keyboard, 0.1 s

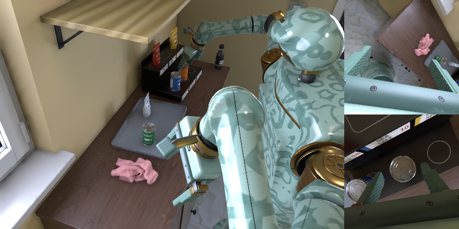R 100 678 1227, -33 92 24, 60 1 80, 71. L 28 451 373, -38 90 21, -22 -30 93, 110. Base. Camera 1609, 3 63 78, 100 -5 0

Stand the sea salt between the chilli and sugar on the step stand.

R> a2 r13 s14 e4
